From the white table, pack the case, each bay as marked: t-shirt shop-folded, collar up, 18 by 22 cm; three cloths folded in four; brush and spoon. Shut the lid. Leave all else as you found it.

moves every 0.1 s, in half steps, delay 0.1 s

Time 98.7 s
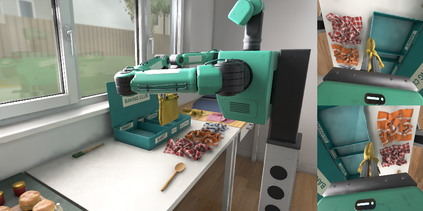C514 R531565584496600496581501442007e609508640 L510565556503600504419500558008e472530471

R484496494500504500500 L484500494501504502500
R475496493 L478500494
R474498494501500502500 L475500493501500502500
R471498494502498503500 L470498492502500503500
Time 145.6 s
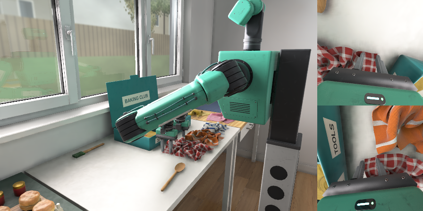C514 R537633557501600500595500467035e588545627 L514633520500600500410500543035e479566435

R509498496e498496501 L508498497e498496504
R506498498 L506498498e500498503
R503498498500500500497
hold
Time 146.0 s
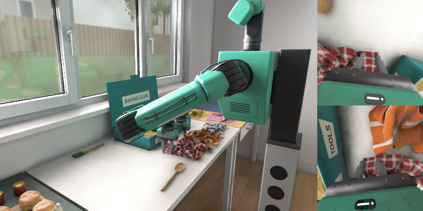C514 R539633556501600500594500467035e588545628 L515633520500600500410500543035e479565436

hold
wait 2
R503490500
R503482500500500500497
R500480500
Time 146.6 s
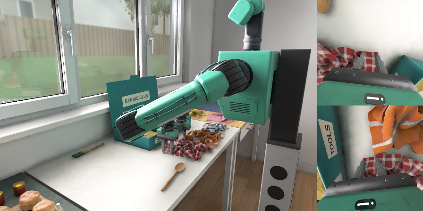C514 R539632556501600500594499467032e588544628 L515633520500600500410500543035e479565436

R498482501500500500489
R495488503
R491496504500500500491
R490500503
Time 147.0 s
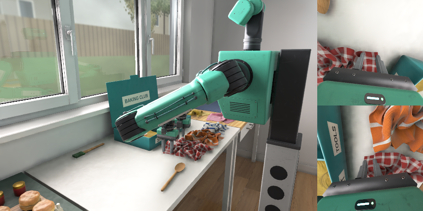C514 R538629557501600500594499467009e588543628 L515633520500600500410500543035e479565436

R491502501
R497508502
R501514502
R503516500
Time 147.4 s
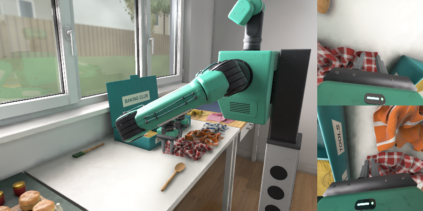C514 R536631557501600500594499467008e587544628 L515633520500600500410500543035e479565436

R502514499500500500503
R502508499501500502503
R502500499500500503497
hold
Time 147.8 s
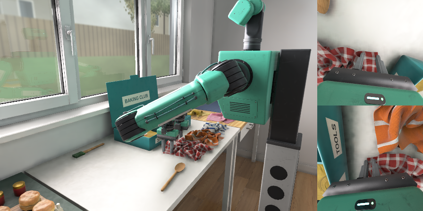C514 R536633557500600500594500467006e588545627 L515633520500600500410500543035e479565436

R502498499500500500500
hold
hold
hold
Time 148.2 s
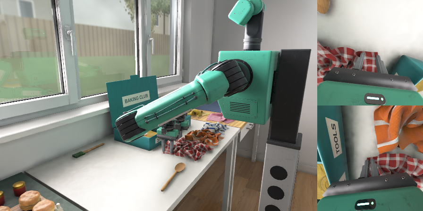C514 R536633557500600500594500467006e587545627 L515633520500600500410500543035e479565436

hold
R503500500
hold
R502502499
hold
R502502499
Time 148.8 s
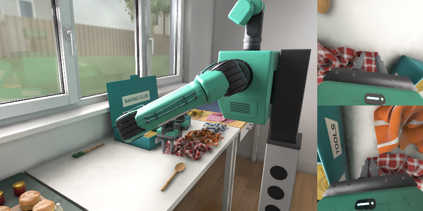C514 R536634557500600500594500467006e587545627 L515633520500600500410500543035e479565436

R501502502
R497500502
R492502503
R491502504
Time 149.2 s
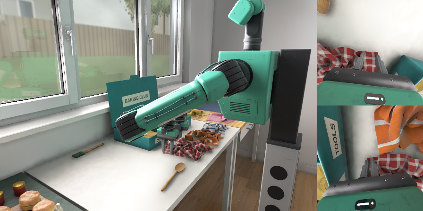C514 R535634557500600500594500467006e587546627 L515633520500600500410500543035e479565436

R489500505
R486500505
R486500505
R486500505
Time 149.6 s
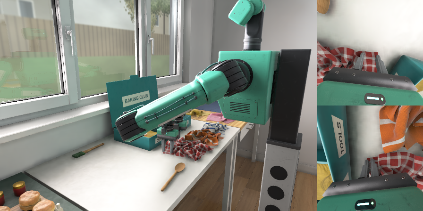C514 R532634558500600500594500467006e586545626 L515633520500600500410500543035e479565436

R489500505
R492500503
hold
R500500500
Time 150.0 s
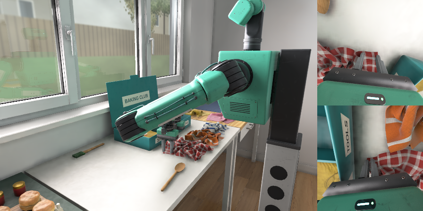C514 R530634559500600500594500467006e586545626 L515633520500600500410500543035e479565436

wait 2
R502492499
R502486499500500500507
R502482499
R504484499500500500522
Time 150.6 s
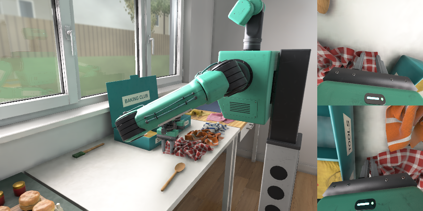C514 R530632559500600500594500467006e586544626 L515633520500600500410500543035e479565436

R509488499
R512492496500500500528
R512496496
R508500497
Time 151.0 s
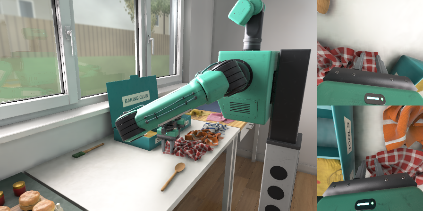C514 R531630559500600500594500467034e586543627 L515633520500600500410500543035e479565436

R506502498
R504504499
R504502499
hold
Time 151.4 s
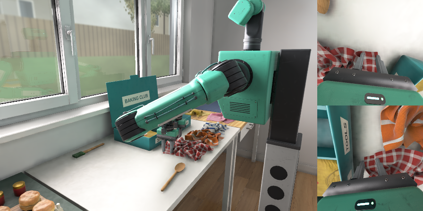C514 R532631558501600500594499467034e587544627 L515633520500600500410500543035e479565436

hold
hold
R500494500500502500500
R500488500500504500500
R500484500500506500500
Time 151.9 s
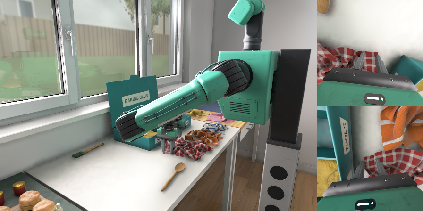C514 R532630558501600500594499466034e587544627 L515633520500600500410500543035e479565436

R502484499500506500500
R502484499500506500500
R501486502501506502500
R501488502501508502500
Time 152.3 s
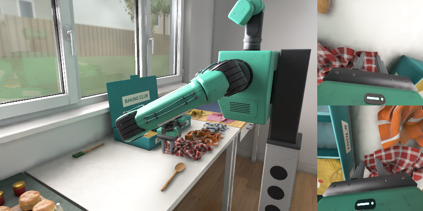C514 R532627558500600500592500461034e587542628 L515633520500600500410500543035e479565436

R500488500500508500500
R500492500500512500500
R500496500500516500500
R502498499500518500500
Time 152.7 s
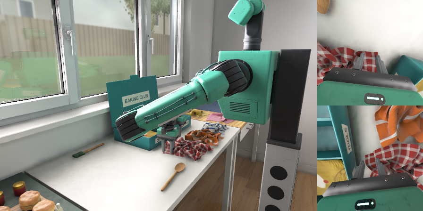C514 R532625559500600500588500453034e587542628 L515633520500600500410500543035e479565436

R500498500500522500500
R500498500500524500500
R502500499500526500500
R502500499500528500500e500502500
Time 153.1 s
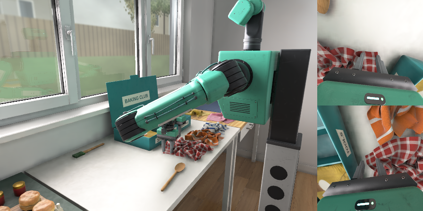C514 R531625559500600500579500438034e588544628 L515633520500600500410500543035e479565436

R500498500501528502500
R500498500501530502500
R500498500500530500500
R500498500500532500500
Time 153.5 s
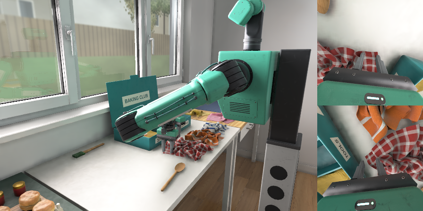C514 R531625559500600500563500422034e588545628 L515633520500600500410500543035e479565436

R500498500500534500500
R500498500500534500500
R499498498500534500500
R499498498500536500500
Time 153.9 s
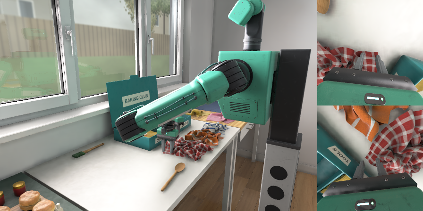C514 R530625559500600500541500409034e589547628 L515633520500600500410500543035e479565436

R499500498501536502500
R499498498501536502500e499504498
R500498497500536500500
R499498498500536500500
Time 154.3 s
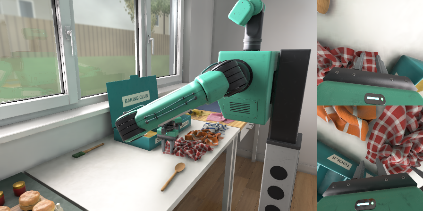C514 R530625559500600500514500401034e589549627 L515633520500600500410500543035e479566436

R499498498500536500500
R500498497500534500500
R502500499500532500500
R499498498500532500500
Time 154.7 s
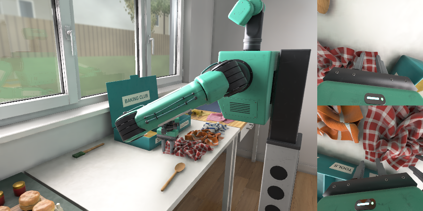C514 R529625558500600500488500401034e590551627 L515633520500600500410500543035e479566436

R499498498500532500500
R502500499501530502500
R502500499501530502500
R500498497500528500500e499502498
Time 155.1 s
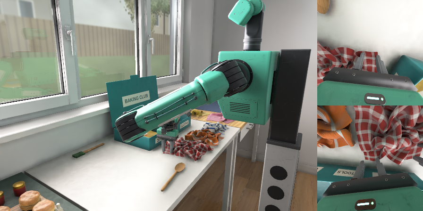C514 R529625558500600500465500406034e590554626 L515633520500600500410500543035e479566436

R500498497500526500500
R502498499500522500500
R502498499500518500500
R502502499
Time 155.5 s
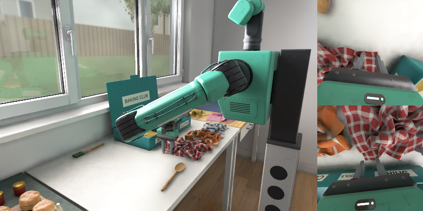C514 R529625558500600500449500414034e590554626 L515633520500600500410500543035e479565436

R502504499
R502506499
R502508499
R502508499
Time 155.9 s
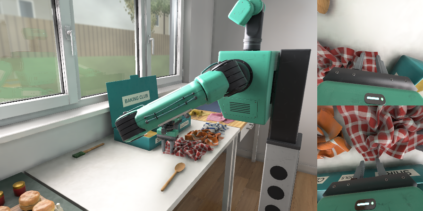C514 R529627558501600500448500414034e590555626 L515633520500600500410500543035e479565436

R502508499
R502506499
R502506499
R502506499
